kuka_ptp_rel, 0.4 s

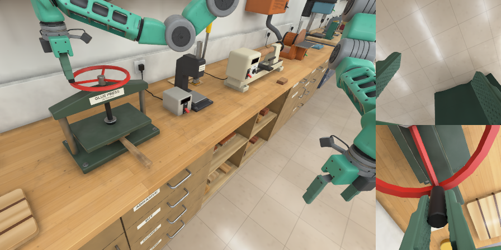R joints 83 16 19 75 126 141 102, 68 -771 1202, 1 -1 -100, 86 51 0, 19. L joints -29 26 -4 71 143 113 172, 477 -26 1071, 0 0 -100, 0 100 0, 104. Torso joints 634. Base. Camera 711 -455 1499, -78 13 -61, 11 99 7

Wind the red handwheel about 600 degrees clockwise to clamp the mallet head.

R: PTP_REL {A1 6.49, A2 0.27, A3 -3.49, A4 4.01, A5 1.44, A6 -4.98, A7 34.60}
R: GRIP(0.0)
L: PTP_REL {A1 0.08, A2 0.03, A3 0.00, A4 -0.03, A5 -0.04, A6 -0.01, A7 -0.07}
